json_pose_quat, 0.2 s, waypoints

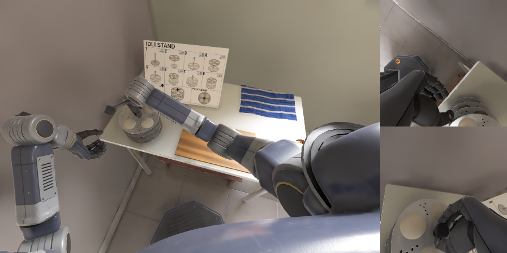R 572 59 154, 0 0 -100, 94 34 0, 24, tips 14 27 124, 22 66 126, 4 67 126, -12 60 121, -28 62 110. L 476 207 181, 56 -56 -61, 38 -48 79, 27, tips 15 -26 125, 21 -68 125, 4 -67 125, -12 -68 122, -28 -70 109. Base. Camera 99 -22 711, 50 -17 -85, -32 -95 0
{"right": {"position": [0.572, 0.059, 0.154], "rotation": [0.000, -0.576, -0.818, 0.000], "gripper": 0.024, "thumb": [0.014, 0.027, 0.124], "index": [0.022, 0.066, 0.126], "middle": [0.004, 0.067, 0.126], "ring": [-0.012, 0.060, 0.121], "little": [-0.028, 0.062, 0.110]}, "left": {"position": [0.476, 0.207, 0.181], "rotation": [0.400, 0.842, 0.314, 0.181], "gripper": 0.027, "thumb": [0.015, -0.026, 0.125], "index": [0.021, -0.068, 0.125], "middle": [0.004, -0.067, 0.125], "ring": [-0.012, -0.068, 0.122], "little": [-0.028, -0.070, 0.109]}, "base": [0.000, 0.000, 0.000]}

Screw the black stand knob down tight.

{"right": {"position": [0.574, 0.060, 0.153], "rotation": [0.001, -0.753, -0.658, 0.001], "gripper": 0.009, "thumb": [0.016, 0.039, 0.121], "index": [0.021, 0.057, 0.124], "middle": [0.004, 0.060, 0.124], "little": [-0.027, 0.062, 0.110]}, "left": {"position": [0.476, 0.208, 0.181], "gripper": 0.026, "index": [0.021, -0.067, 0.125], "ring": [-0.012, -0.067, 0.121], "little": [-0.028, -0.069, 0.109]}}
